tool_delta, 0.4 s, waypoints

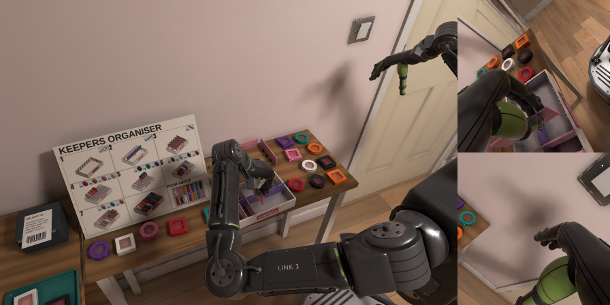R 540 543 909, 0 100 0, -54 0 84, 96, tips 15 -12 123, 21 106 124, 4 106 125, -13 107 122, -28 104 102. L 93 732 594, 0 100 0, -90 0 -44, 0, tips 15 -40 124, 24 -54 125, 6 -54 125, -10 -43 56, -22 -42 51. Base. Camera 1621, 0 69 73, 100 1 0

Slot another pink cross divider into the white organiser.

R500500500 L504502500500501503500t501488496i499505498m500506497r500500500l500500500 B500500500
